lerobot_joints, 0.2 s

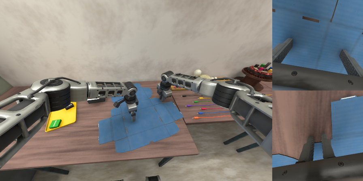R joints 69 28 -90 54 79 -71 -78, 555 -240 12, 1 -2 -100, -96 -27 -1, 18. L joints 76 5 -108 68 84 -68 -12, 461 -3 15, 0 1 -100, 98 22 0, 110. Torso joints 439. Base. Camera 118 -7 537, 72 -6 -69, -9 -100 0
{"right_j1.pos": 68.8, "right_j2.pos": 27.7, "right_j3.pos": -89.7, "right_j4.pos": 53.5, "right_j5.pos": 78.9, "right_j6.pos": -71.5, "right_j7.pos": -77.9, "right_grip.pos": 17, "left_j1.pos": 76.0, "left_j2.pos": 5.1, "left_j3.pos": -107.8, "left_j4.pos": 67.6, "left_j5.pos": 83.8, "left_j6.pos": -67.8, "left_j7.pos": -11.6, "left_grip.pos": 100, "t1.pos": 439.2, "forward.pos": 0.0, "left.pos": 0.0, "turn_left.pos": 0.0}

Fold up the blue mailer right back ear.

{"right_j1.pos": 68.1, "right_j2.pos": 32.0, "right_j3.pos": -89.4, "right_j4.pos": 62.2, "right_j5.pos": 76.0, "right_j6.pos": -66.5, "right_j7.pos": -73.2, "right_grip.pos": 17, "left_j1.pos": 73.8, "left_j2.pos": 4.1, "left_j3.pos": -108.7, "left_j4.pos": 64.9, "left_j5.pos": 83.0, "left_j6.pos": -65.9, "left_j7.pos": -12.2, "left_grip.pos": 100, "t1.pos": 437.6, "forward.pos": -0.1, "left.pos": 0.2, "turn_left.pos": 0.0}
